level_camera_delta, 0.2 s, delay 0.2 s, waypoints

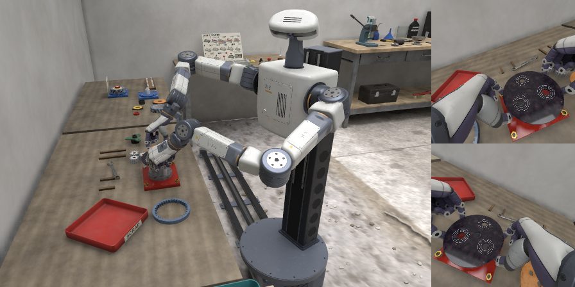R -248 604 1203, 8 96 -28, -97 1 -23, 26, tips 13 19 124, 14 76 125, 7 44 69, -10 41 61, -21 40 55. L -217 611 1073, -8 92 38, 97 -1 24, 28, tips 15 -17 124, 15 -76 126, 6 -44 74, -10 -40 66, -21 -39 60. Base. Camera 705, 0 44 90, 100 1 0

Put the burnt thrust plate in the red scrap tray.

R502499498497499500499t502501500i501498500m500500502r500500502l500500502 L498494504497500500498t504498501i502502499m499500501r500500500l500500500 B500500500
